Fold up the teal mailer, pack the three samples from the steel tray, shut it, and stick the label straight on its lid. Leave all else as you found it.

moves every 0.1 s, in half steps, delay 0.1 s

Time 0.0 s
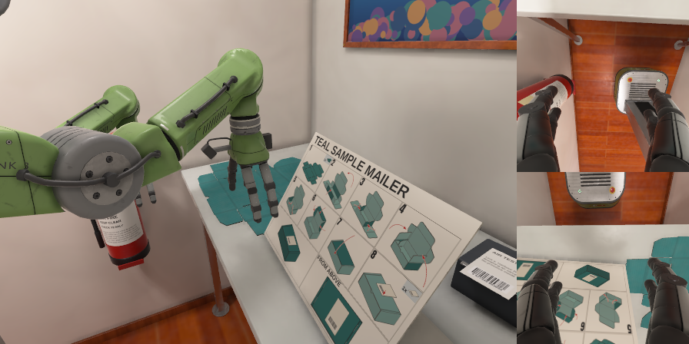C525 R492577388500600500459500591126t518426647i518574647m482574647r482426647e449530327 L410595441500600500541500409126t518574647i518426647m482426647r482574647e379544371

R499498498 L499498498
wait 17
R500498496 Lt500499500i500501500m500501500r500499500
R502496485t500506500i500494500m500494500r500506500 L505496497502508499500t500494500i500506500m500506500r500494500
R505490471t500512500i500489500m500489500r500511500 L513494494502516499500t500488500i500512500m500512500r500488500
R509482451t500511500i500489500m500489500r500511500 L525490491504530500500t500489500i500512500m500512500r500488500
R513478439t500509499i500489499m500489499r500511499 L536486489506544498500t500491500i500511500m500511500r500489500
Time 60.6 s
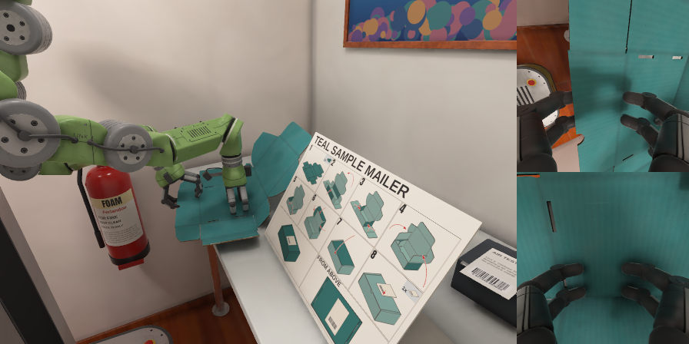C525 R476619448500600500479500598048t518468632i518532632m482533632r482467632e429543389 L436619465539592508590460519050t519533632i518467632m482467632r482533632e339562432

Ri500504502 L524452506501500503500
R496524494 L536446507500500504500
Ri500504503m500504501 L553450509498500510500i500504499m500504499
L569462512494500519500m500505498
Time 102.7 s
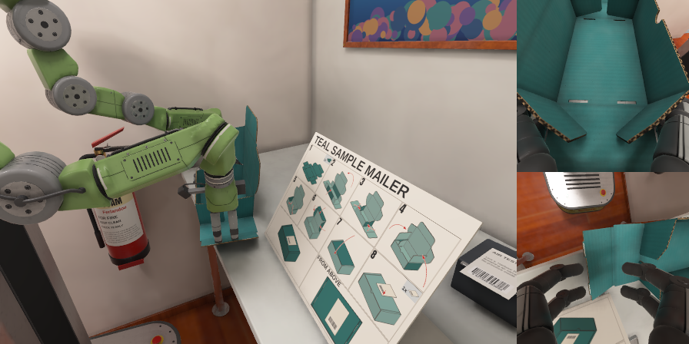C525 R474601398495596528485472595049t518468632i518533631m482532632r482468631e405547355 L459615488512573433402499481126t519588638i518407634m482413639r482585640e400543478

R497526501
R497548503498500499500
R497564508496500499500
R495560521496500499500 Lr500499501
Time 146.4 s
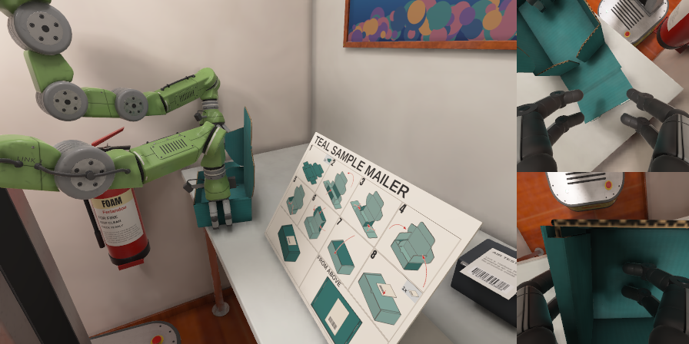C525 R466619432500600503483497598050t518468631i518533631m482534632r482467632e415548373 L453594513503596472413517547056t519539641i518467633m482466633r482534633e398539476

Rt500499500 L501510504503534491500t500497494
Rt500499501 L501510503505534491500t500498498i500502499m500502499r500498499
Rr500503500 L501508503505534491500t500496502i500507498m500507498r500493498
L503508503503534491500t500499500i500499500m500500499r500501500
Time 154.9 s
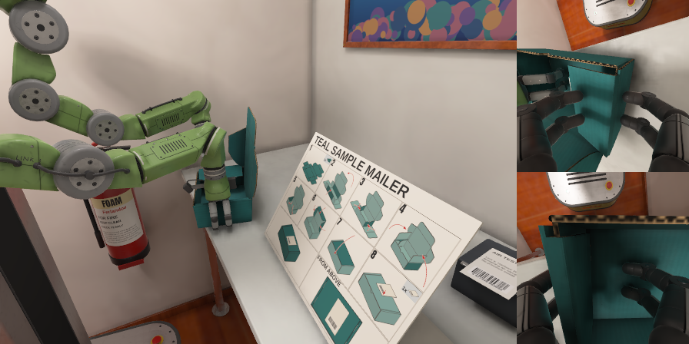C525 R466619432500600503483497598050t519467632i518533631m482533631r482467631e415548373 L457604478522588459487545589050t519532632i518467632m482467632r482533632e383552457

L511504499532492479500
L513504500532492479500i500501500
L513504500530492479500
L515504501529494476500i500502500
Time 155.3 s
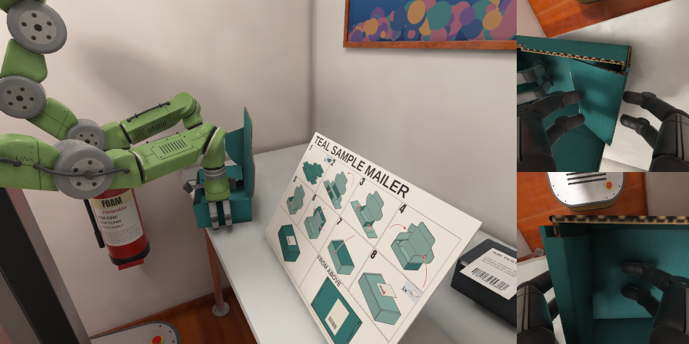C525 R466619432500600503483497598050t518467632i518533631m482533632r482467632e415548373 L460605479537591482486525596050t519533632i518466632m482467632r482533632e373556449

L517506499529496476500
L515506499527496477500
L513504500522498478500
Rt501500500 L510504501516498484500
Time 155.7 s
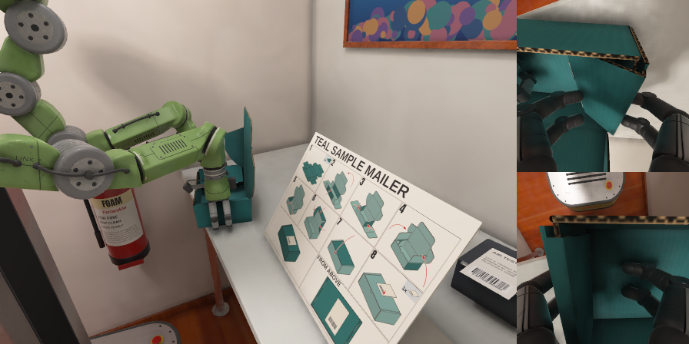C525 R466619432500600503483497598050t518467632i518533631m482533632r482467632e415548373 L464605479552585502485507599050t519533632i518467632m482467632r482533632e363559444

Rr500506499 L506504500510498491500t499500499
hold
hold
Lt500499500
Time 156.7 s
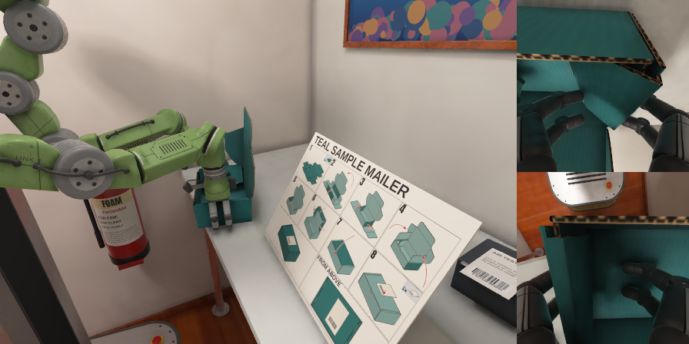C525 R466619432500600503483497598050t518467632i518533631m482533632r482467632e415548373 L466605480559581509485500599049t518533631i518468632m482467632r482533632e359560442

L501514504t500495499i500499500m500505499r500495499
L500516506m500505499
L499518508m500505500
L499518508t500496500m500505500r500495500
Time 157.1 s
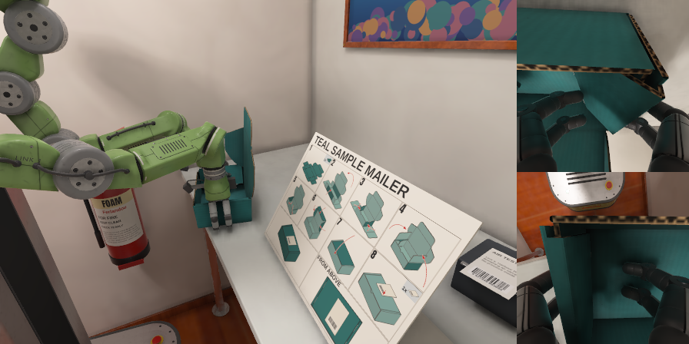C525 R466619432500600503483497598050t518467632i518533631m482533632r482467632e415548373 L466608481559581509485500599046t518529631i518467631m482470631r482530631e360560442

Ri500507505 L500514506t500494500m500505500r500495500
Rt501500500 L500510506t500496500i500501500m500505500r500495500
L500508506m500505500r500495500
L500508506t500499500m500505500r500495500
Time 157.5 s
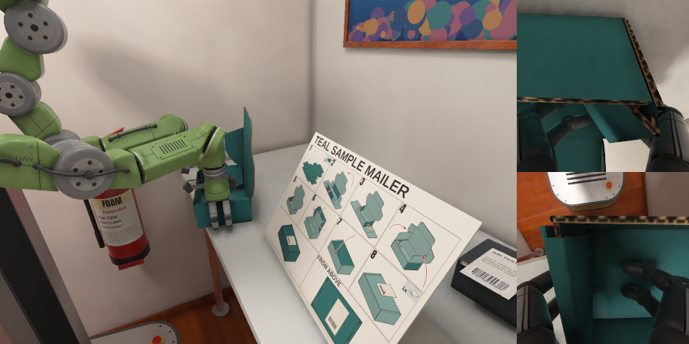C525 R466619432500600503483497598050t518467632i518533631m482533632r482467632e415548373 L465611482558581509485500599042t518523631i518465632m482476631r482524631e360561442

L501506504m500505500r500495500
Rr500505498 L501506504t500499500m500501500r500495500
L501508504t500498500m500500499r500495500
Rt499500500m500497501 L501508504r500495500
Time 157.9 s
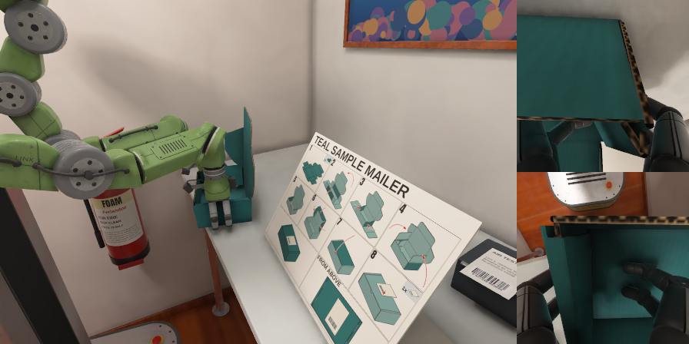C525 R466619432500600503483497598050t519467632i518533632m482533632r482467632e415548373 L465612483559580509485500599040t518522631i518467632m482479631r482519631e360561442

L499506504t500497500r500495500
L499506504m500500501r500500499
L499506504t500497500
Lm500500501
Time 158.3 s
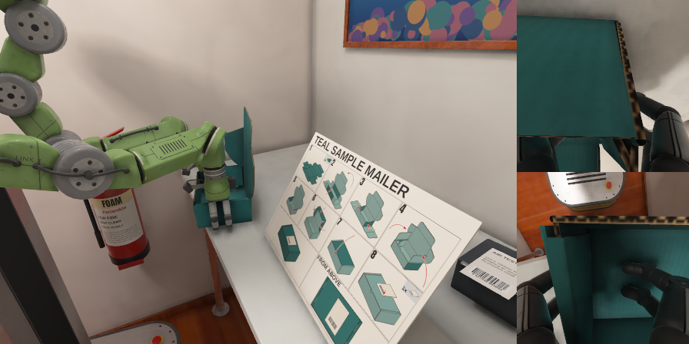C525 R466619432500600504483497598050t518467632i518533632m482533632r482467631e415548373 L466613483559580509485500599037t518520631i518467632m482477630r482515631e361561442

Ri500508504 L499504502t500498500m500501500r500501500
Rm500498500 L499506504t500498500
hold
hold
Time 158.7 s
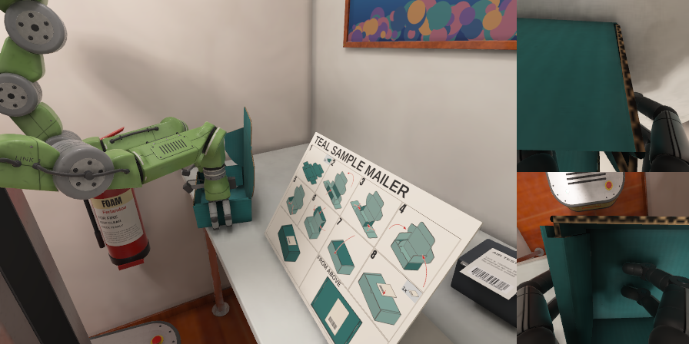C525 R466619432500600504483497598050t518467632i518533632m482533632r482467631e415548373 L465613483559580509485500599035t518517631i518467632m482476631r482516630e361561442

Rr500505499 L501506504t500499500m500501499
hold
L499506504
Lt500498497i500513496m500512495r500490495
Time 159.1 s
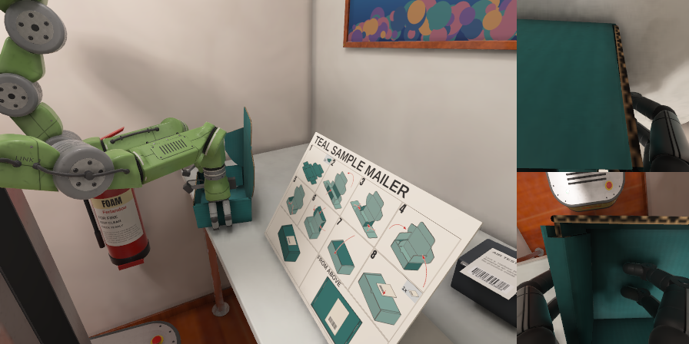C525 R466619432500600503483497598050t518467632i518533631m482532631r482468631e415548373 L465614484559580509485500599034t518516631i518466632m482475631r482516630e361561442

Ri500507505 Lt500491493i500525490m500522489r500480488
Rm500499501 Lt500485490i500532484m500530482r500474482
L501502503t501487492i500525488m500526485
Rr500504500 Li500515493m500520488
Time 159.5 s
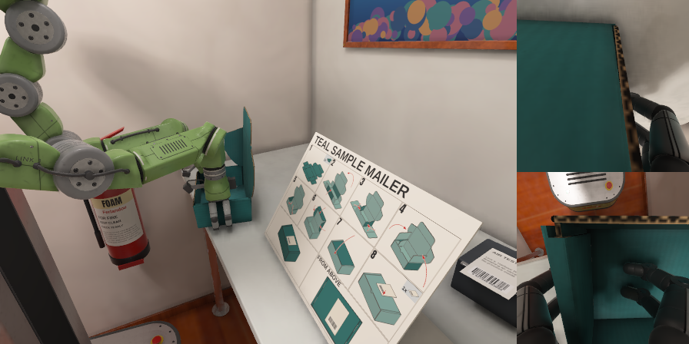C525 R466619432500600503483497598051t518467632i518534631m482532631r482468631e415548373 L465614484558581509484500599016t518512627i518480627m482483628r482511628e361561442

Ri500507505m500500501 L499498496500502500500t500491494i500508498m500517490r500480486
hold
Rm500501501 Lr500480485
Lm500517489
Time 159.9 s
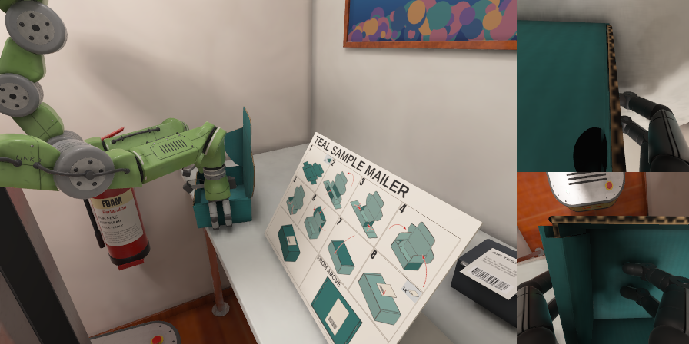C525 R466619432500600503483497598050t518467632i518533631m482531631r482467632e415548373 L465615485558581509485500599008t518509627i518485626m482486627r482509627e361561443

hold
Rm500502501r500504499
Lr500480484
Li500507498
Rm500503501
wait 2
Rm500503502 Lt501492493
hold
Rm500504502 Lr500480483
hold
Lt500494495i500504500m500515491r500482486
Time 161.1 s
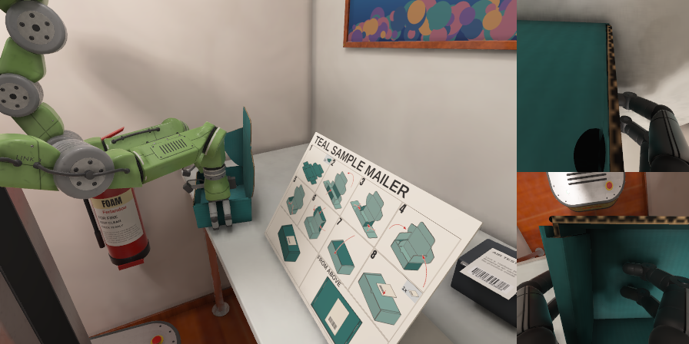C525 R466619432500600503483497598050t518467632i518533631m482532631r482467632e415548373 L465615485558581509485500599008t519509627i518485627m482486627r482509627e361561443

Ri500507506 L501504496t500497497i500498502m500510494r500486489
L499508496t500500499i500494504m500507497r500489492
Rm500505502 L499514497t500501500i500492504m500504498r500491494
L499520497t500502501i500498499m500501500r500493495
Rr500503499 L496526499t500503501m500501500r500495496
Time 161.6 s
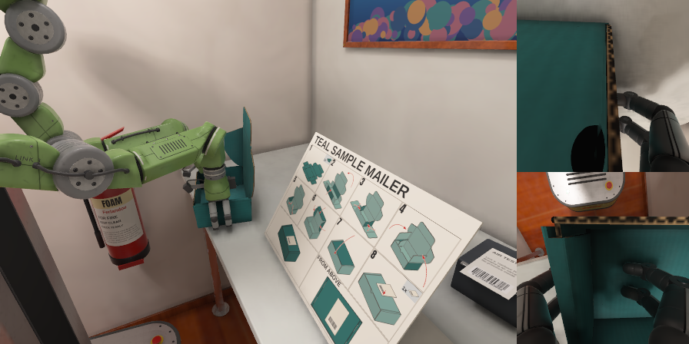C525 R466619432500600503483497598051t518467632i518533632m482533632r482468632e415548373 L465615485559580509485500599014t519510626i518480631m482485627r482509626e361561443

Ri500506505 L496532499i500501497m500502499r500497499
Rm500503501 L496536499t500502501i500498500m500501499r500499500
L497534497t500496500i500503499m500507499r500494501
L497532497501498496500i500503500m500506500
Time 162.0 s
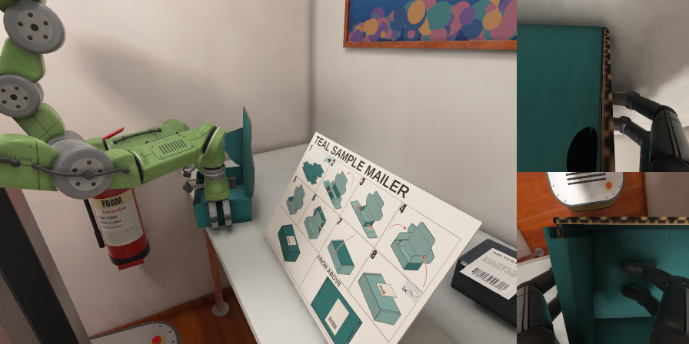C525 R466619431500600504483497598051t518467632i518534632m482534632r482468632e415548373 L465616485557582509485500599017t519513627i518480628m482485627r482508626e363562443

Rm500502501r500502499 L499532497t500496500
Ri500505504 L499532497500500494500i500501500
hold
Rm500501500 Li500499500
R503502503500500500500r500501499 L503504503500500500500
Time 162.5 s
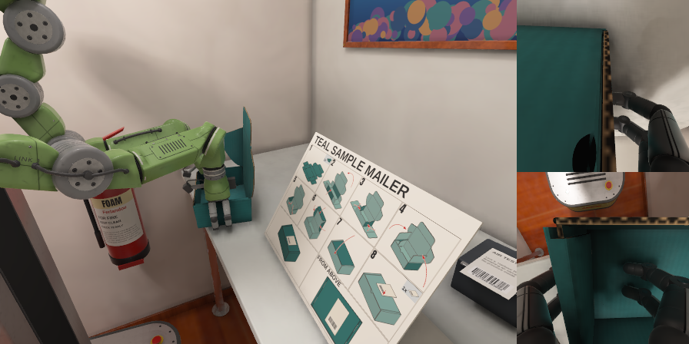C525 R466619431500600504483497599051t518467632i518534632m482534632r482468631e415548373 L465616485556583509485499599009t519508628i518483628m482485628r482507628e363562443

Ri500504504
Rm500499500 L506504502
Ri500503502
Ri500503502m500498500r500501500
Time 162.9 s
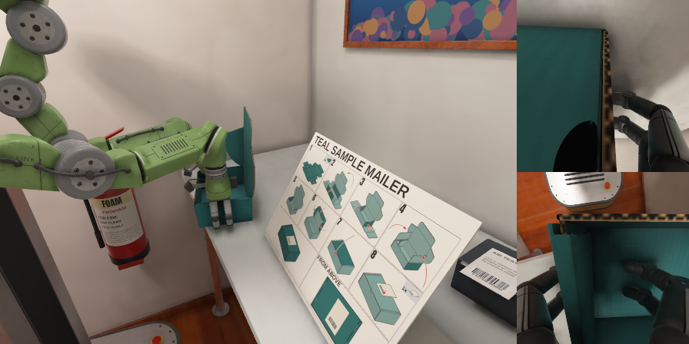C525 R467619432500600505483495598051t518467632i518535634m482535632r482468631e415548373 L465616486554584509485500599010t519508628i518482628m482485629r482506628e364562444

R496508499496500499500i500502501 L499508497
R492518497492498499500 L496520492501500492500
R489524496488496498500i500501501r500500501 L493530489502500488500
R489524494i500501502 L493532489
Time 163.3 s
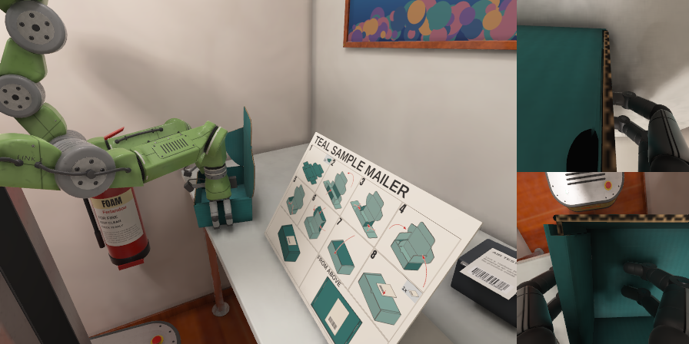C525 R467619432500600503483497599051t518467632i518534632m482533632r482467631e416547374 L465616486556582509485500599010t519508628i518482628m482485629r482507629e363562443

Ri500502502
Ri500502503r500502500
Rm500501501r500503500
Rt501501500 L493532489
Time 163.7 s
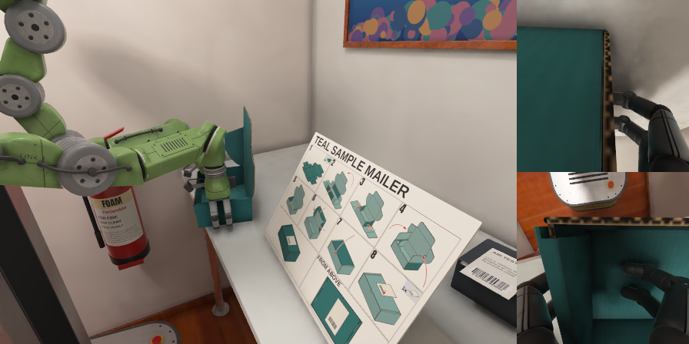C525 R466619432501600501482499598051t518467632i518534630m482532631r482466632e416547375 L465617486556583509485500599010t519508628i518482628m482486629r482507629e363561444

L495538490
Ri500501504r500503499 L495540490
L493540489
Rm500501502r500503499
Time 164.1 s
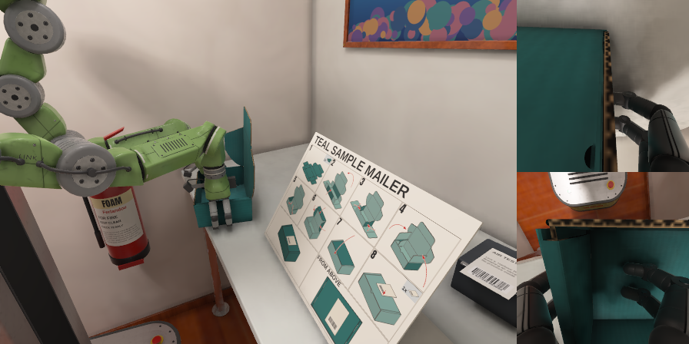C525 R466619432501600501482499598051t519467632i518534630m482532631r482467632e416547374 L465617486556583509485499599010t519508628i518482628m482486629r482507628e363562444

Rt500501499r500503499
Ri500501504m500502502 Lm500505498
Ri500501505r500504499 L495540490
hold
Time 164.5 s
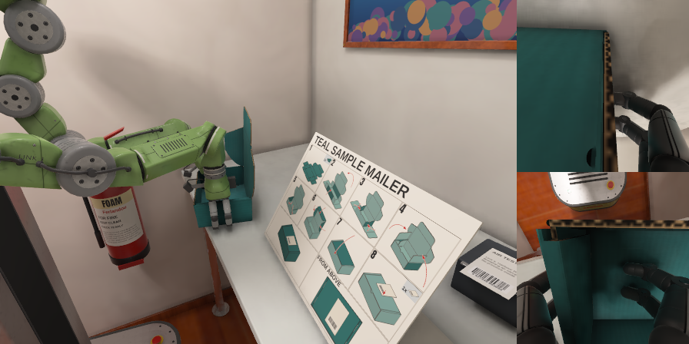C525 R466619432501600501482499598050t519467631i518534630m482532631r482467632e416547374 L465617486555583509485499599010t519508628i518482628m482486629r482507628e364562444

Rt499501500m500502503 L495544490
Ri500500505 L495546490
hold
L493548489501500490500
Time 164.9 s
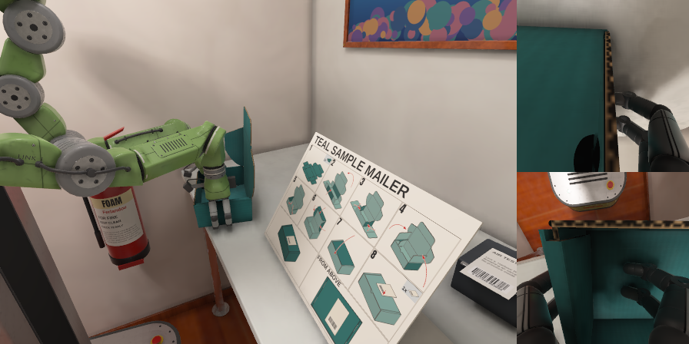C525 R466619432501600502483498598050t518468631i518534631m482532632r482467632e416547374 L465617486556583509485500599010t519508628i518482628m482486629r482507628e364562444

hold
hold
Rm500503502 L493540489m500503499r500497499
L493534489m500501500r500499500
Rr500504499 L495524490t500501500i500499500m500499500r500501500
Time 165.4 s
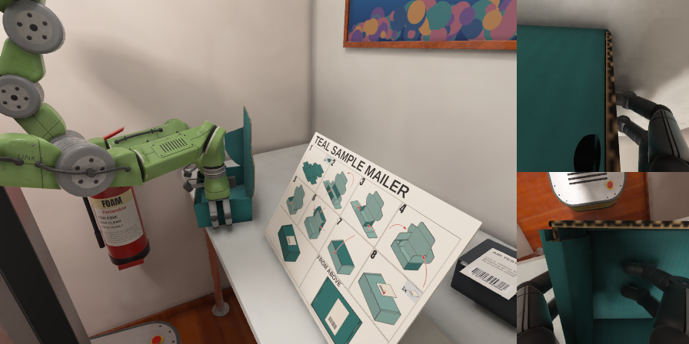C525 R466619432501600502483498598050t518467632i518534632m482532632r482467632e416547374 L465617486556583509485500599010t519509628i518482628m482486629r482507629e364562444

Ri500500504 L497512490t500502500i500498500m500498500r500501500
L499502491t500502500i500497500m500497500r500502500
L500492494t500503500i500497500m500497500r500502499
Rm500504502 L502486494t500507501i500495501m500496501r500507500
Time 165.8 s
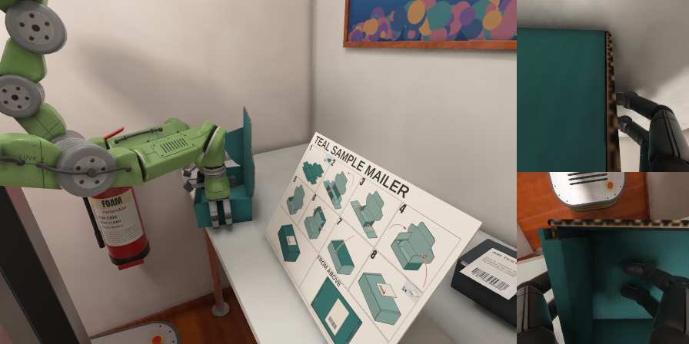C525 R466619432500600502482498598050t518467632i518533631m482532632r482467632e416547374 L465616485556583508486500599014t519511628i518481628m482484629r482510629e363562443

Rt501501500 L503486497t500509502i500496502r500510500
Rr500505499 L503490499i500498502r500511501
Rm500504502 Lt500503501i500501502r500506501
Lr500501501
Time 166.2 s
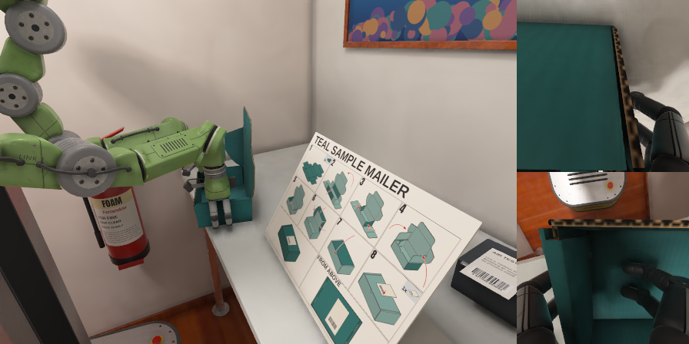C525 R466619432500600502482498598050t519467632i518533631m482532632r482467632e416547374 L465614484559581509485500599027t519519630i518476629m482481630r482519630e361561442

Rm500505502 Li500502501
hold
hold
Ri500499504 Lt500498500m500502500r500497500
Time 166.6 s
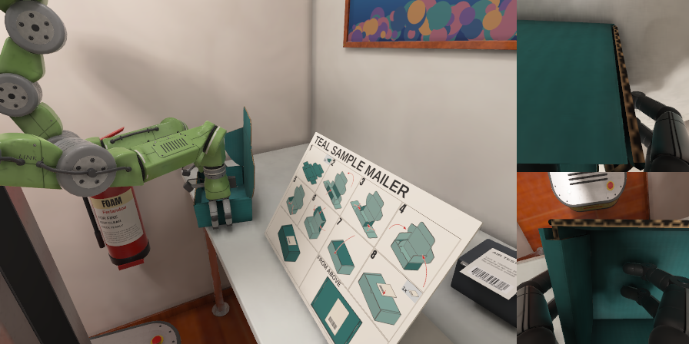C525 R466619432500600502482498598050t519467632i518533631m482532632r482467632e416547374 L465613484559580509485500599027t519520630i518477631m482480630r482520631e361561442

Rt499501500 Lt500496501m500504501r500495500
Li500500499r500495500
L500500500t500497500m500505500r500495500
Lt500497500m500499500r500495500
Rm500506502 L500502500m500499499r500495500
